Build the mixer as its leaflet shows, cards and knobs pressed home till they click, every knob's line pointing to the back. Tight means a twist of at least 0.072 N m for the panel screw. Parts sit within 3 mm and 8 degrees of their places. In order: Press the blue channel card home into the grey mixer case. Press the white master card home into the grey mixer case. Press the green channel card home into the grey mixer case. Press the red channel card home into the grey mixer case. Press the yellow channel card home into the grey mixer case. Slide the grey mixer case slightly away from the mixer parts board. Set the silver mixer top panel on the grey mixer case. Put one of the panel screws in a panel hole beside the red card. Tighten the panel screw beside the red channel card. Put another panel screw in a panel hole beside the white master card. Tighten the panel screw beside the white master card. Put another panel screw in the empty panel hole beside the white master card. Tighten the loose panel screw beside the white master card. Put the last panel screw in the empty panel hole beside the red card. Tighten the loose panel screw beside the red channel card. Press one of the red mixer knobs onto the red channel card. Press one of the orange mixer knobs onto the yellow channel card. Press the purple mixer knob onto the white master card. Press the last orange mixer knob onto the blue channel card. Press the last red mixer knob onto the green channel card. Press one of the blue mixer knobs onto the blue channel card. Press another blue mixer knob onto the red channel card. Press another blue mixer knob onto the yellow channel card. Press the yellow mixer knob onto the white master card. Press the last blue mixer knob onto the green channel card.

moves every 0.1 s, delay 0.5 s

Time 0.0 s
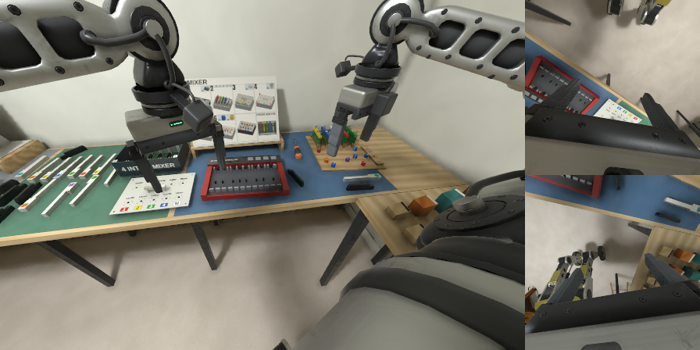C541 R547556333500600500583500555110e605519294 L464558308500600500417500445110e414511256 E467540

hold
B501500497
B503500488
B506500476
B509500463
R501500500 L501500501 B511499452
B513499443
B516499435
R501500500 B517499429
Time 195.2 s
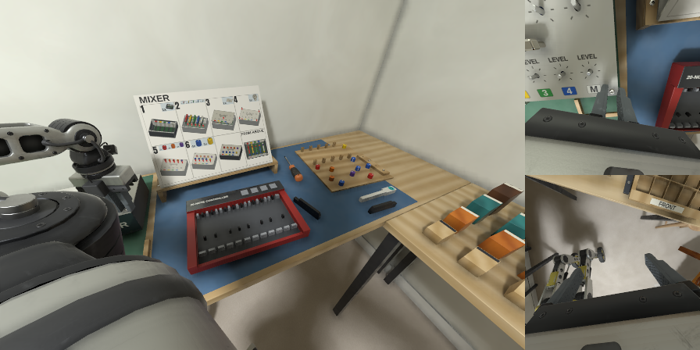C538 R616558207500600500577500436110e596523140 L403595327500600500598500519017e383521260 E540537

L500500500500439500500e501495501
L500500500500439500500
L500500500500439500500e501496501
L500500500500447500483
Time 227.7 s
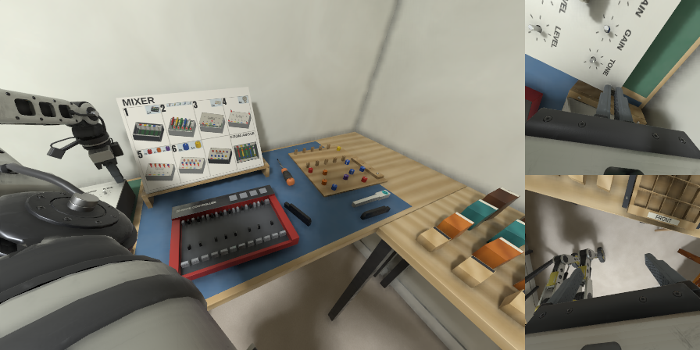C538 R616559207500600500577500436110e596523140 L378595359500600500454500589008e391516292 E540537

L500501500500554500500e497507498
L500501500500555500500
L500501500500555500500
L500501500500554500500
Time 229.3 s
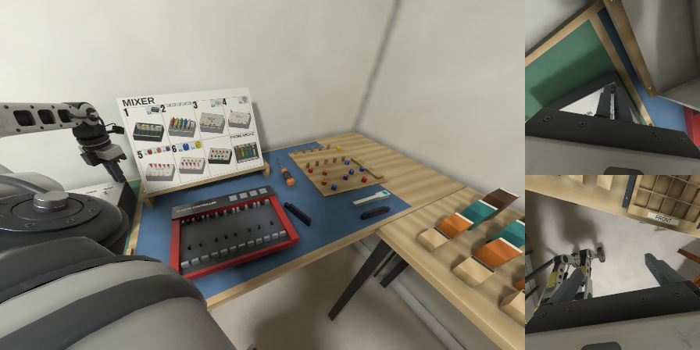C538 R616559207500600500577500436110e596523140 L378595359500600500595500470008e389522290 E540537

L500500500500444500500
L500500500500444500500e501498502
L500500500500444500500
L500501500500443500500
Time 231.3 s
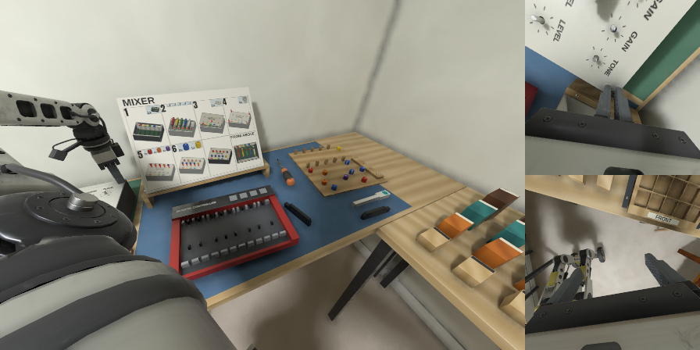C538 R616559207500600500577500436110e596523140 L378596359500600500446500584008e392516292 E540537

L500500500500555500500e497507498
L500500500500556500500
L500500500500556500500
L500500499500556500500
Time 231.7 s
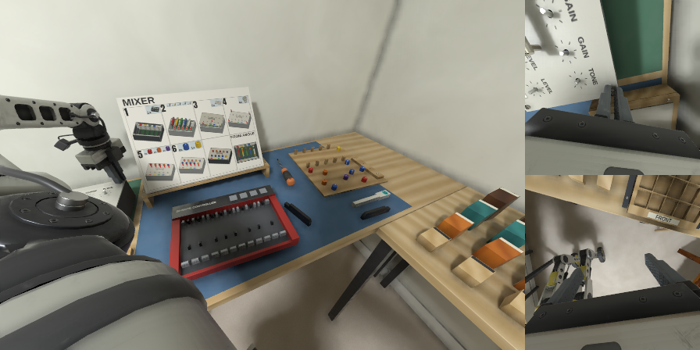C538 R616559207500600500577500436110e596523140 L378596359500600500515500599008e391518291 E540537

L500500499500556500500
L500500499500552500500e498505499
L500500500500533500500
hold
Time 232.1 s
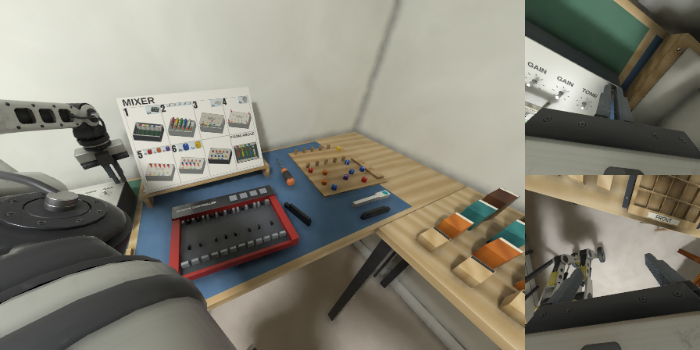C538 R616559207500600500577500436110e596523140 L378596359500600500583500556008e390521290 E540537

L500500499500502501500
hold
hold
L500500499500477500510
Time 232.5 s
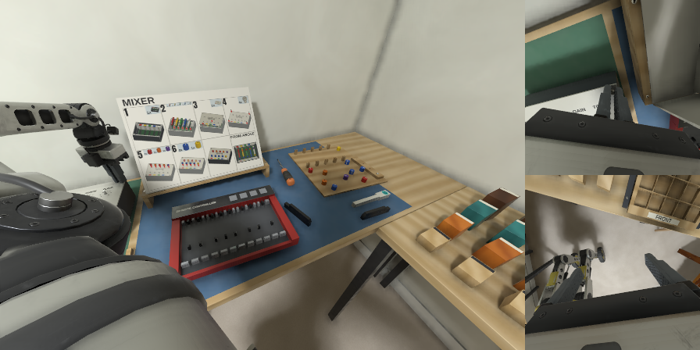C538 R616559207500600500577500436110e596523140 L378596359500600500596500474008e389523290 E540537

L500500499500454500509
L500499500500445500500e501498502
L500499501500444500500
L500500501500444500500
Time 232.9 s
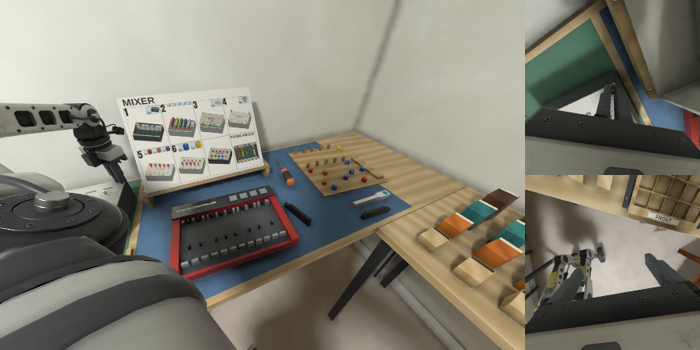C538 R616559207500600500577500436110e596523140 L378596359500600500595500469008e389522289 E540537

L500500500500444500500
L500500500500445500500
L500500500500445500500e501498502
L500500500500444500500
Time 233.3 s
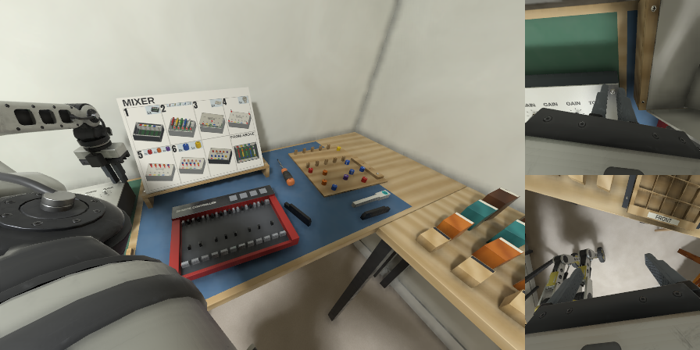C538 R616559207500600500577500436110e596523140 L378596359500600500595500531017e389521290 E540537

L500500500500444500500
L500500500500444500500
L500500500500444500500
L500500500500445500500e502496501
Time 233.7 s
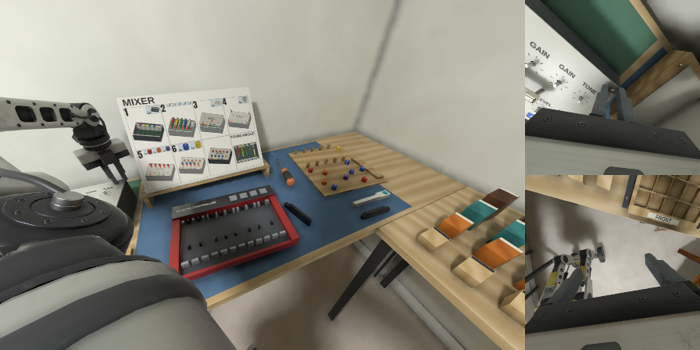C538 R616559207500600500577500436110e596523140 L378596359500600500552500586017e390519291 E540537

L500500500500445500500
L500500500500444500500
L500500500500452501483
L500500500500490500500
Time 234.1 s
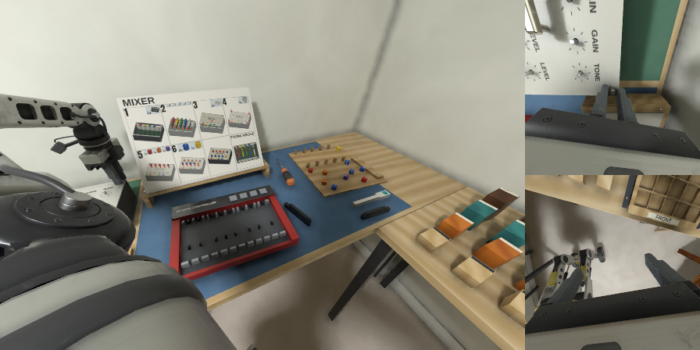C538 R616559207500600500577500436110e596523140 L378596359500600500463500593017e392516292 E540537

L500500500500531500500e496506497
L500500500500552500500
L500500500500556500500
L500500500500556500500
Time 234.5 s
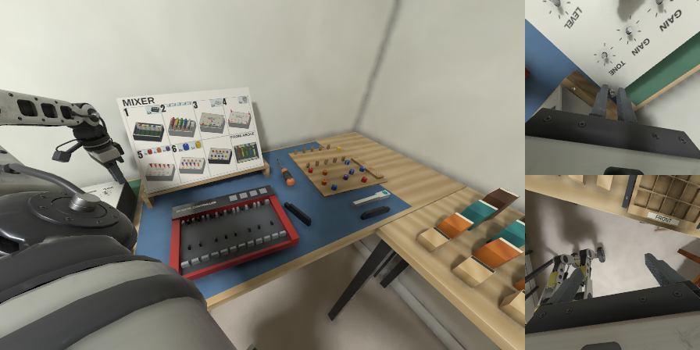C538 R616559207500600500577500436110e596523140 L378596359500600500411500546017e393515293 E540537

L500500500500555500500
L500500500500555500500e496508496
L500500500500556500500
L500500500500556500500
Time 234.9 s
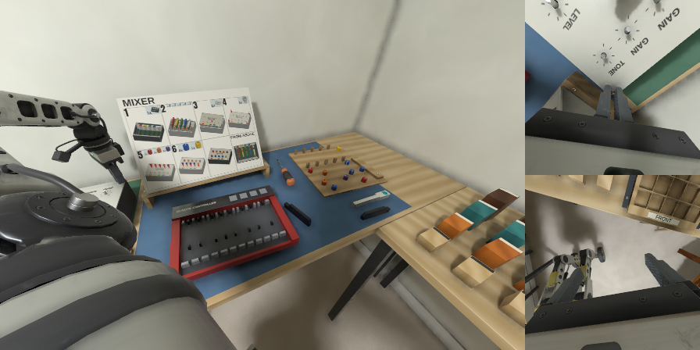C538 R616559207500600500577500436110e596523140 L378596359500600500431500572008e392516292 E540537

L500500500500556500500
L500500500500556500500
L500500500500556500500
L500500500500556500500e497508497
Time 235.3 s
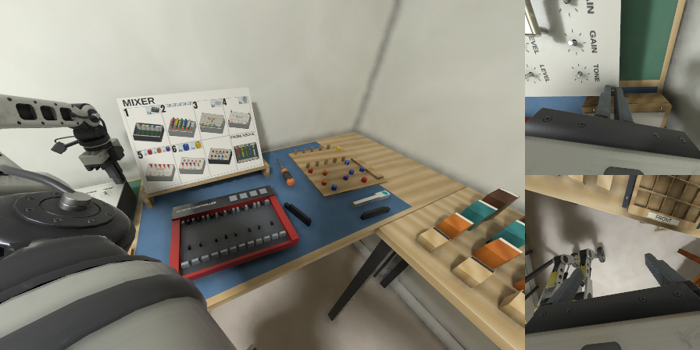C538 R616559207500600500577500436110e596523140 L378596359500600500495500600008e391518291 E540537

L500500500500556500500
L500500500500555500500
L500500500500552500500
L500500500500533500500
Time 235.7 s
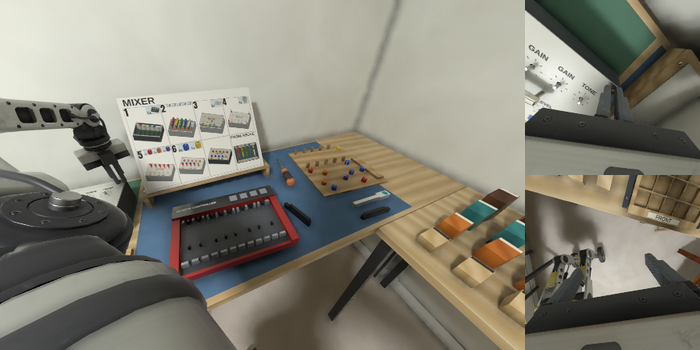C538 R616559207500600500577500436110e596523140 L378596359500600500577500564008e390520290 E540537

L500500500500512500500
L500500500500502500500
hold
hold
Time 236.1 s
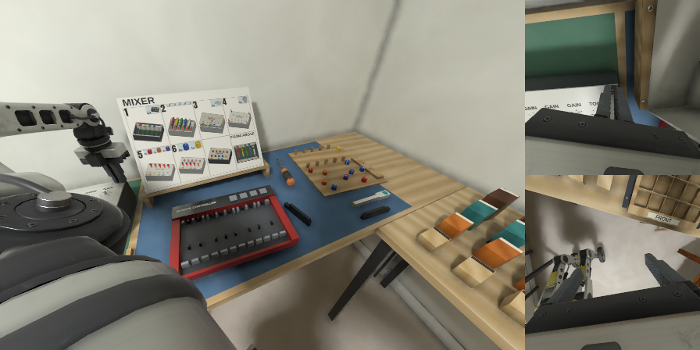C538 R616559207500600500577500436110e596523140 L378596359500600500600500498008e389522290 E540537

L500500500500477500510
L500500500500454500509
L500500500500445500500e501497500
L500499500500444500500
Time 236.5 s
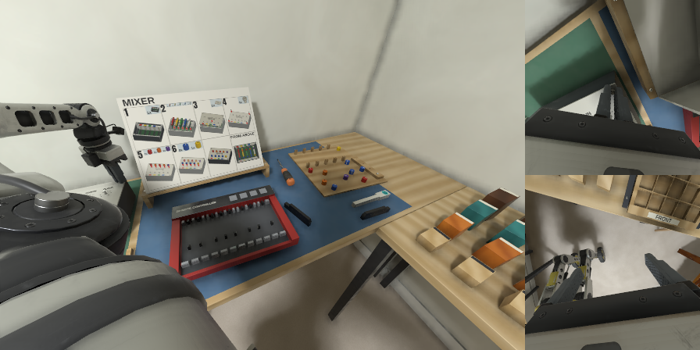C538 R616559207500600500577500436110e596523140 L378596359500600500595500468008e389522290 E540537

L500500500500444500500
L500500500500444500500e501497501
L500500500500444500500
L499500499500444500500
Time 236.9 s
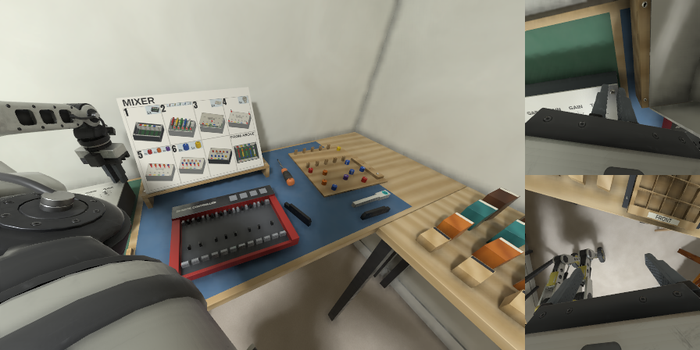C538 R616559207500600500577500436110e596523140 L378596359500600500598500520017e389521290 E540537

L500500500500444500500
L500500500500444500500
L500500500500444500500e502496502
L500500500500445500500
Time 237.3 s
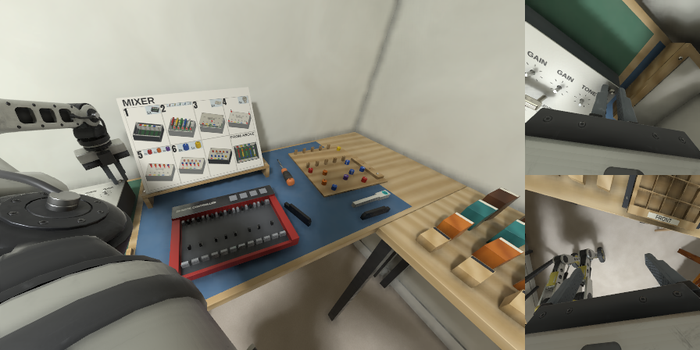C538 R616559207500600500577500436110e596523140 L378596359500600500551500586017e390520291 E540537

L500500500500445500500
L500499500500444500500e502496503
L500499500500444500500
L500500500500452500483
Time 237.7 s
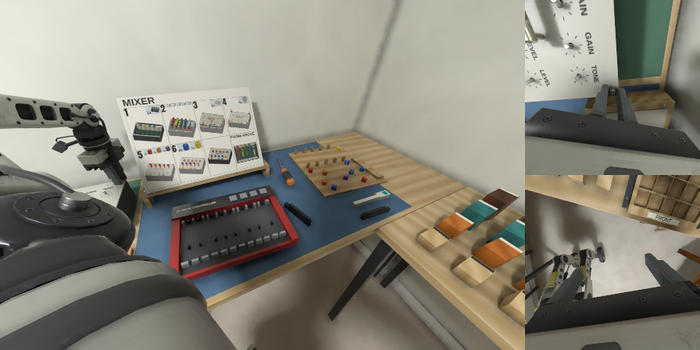C538 R616559207500600500577500436110e596523140 L378596359500600500482500598017e391517291 E540537

L500501500500489500500
L500500500500530500500
L500500500500552500500
L500500500500556500500e495509496
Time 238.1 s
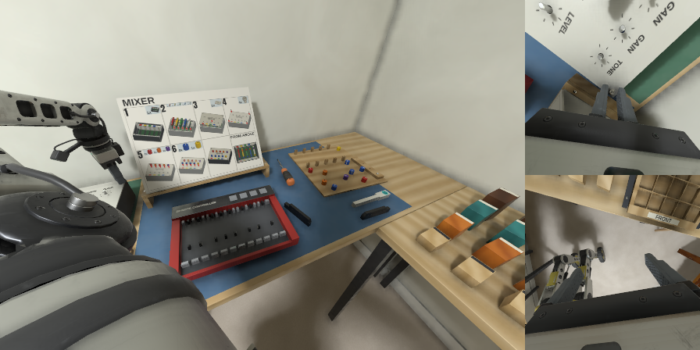C538 R616559207500600500577500436110e596523140 L378596359500600500411500545017e392515293 E540537

L500500500500556500500
L500500500500556500500
L500500500500556500500
L500500500500556500500
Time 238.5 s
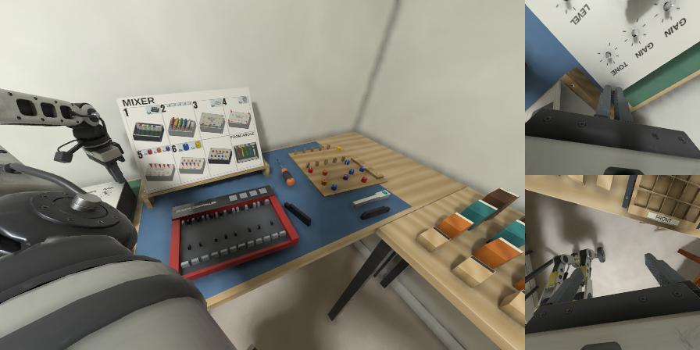C538 R616559207500600500577500436110e596523140 L378596359500600500423500564008e392515292 E540537

L500500500500556500500
L500500500500555500500e497507497
L500500500500555500500
L500500500500556500500
